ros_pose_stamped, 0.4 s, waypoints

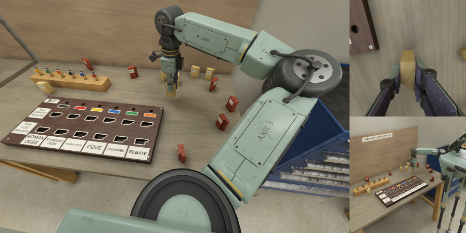R 691 96 97, 0 0 -100, 99 -13 0, 18. Base. Head 9 52. Camera 231 11 471, 61 9 -78, 15 -99 0
pose: {position: {x: 0.6913, y: 0.0956, z: 0.0974}, orientation: {x: 0.753, y: 0.658, z: 0.002, w: 0.001}}
gripper: {position: 0.0181}
base: {forward: 0.0000, left: 0.0000, turn_left: 0.000}
head: {pan: 0.150, tilt: 0.900}

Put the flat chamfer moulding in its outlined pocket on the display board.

pose: {position: {x: 0.6110, y: 0.1433, z: 0.1470}, orientation: {x: 0.734, y: 0.679, z: 0.001, w: 0.000}}
gripper: {position: 0.0000}
base: {forward: 0.0000, left: 0.0001, turn_left: 0.000}
